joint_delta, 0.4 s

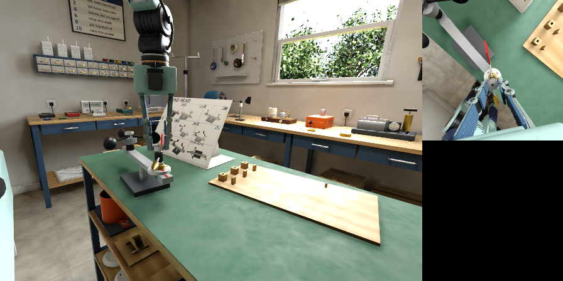R joints -34 18 -4 120 2 43 149, 377 202 168, 0 0 -100, 86 -51 0, 29. Torso joints 456. Base. Camera 122 -257 294, 68 70 -23, 72 -69 2

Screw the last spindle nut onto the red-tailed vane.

R461501455501517500709515
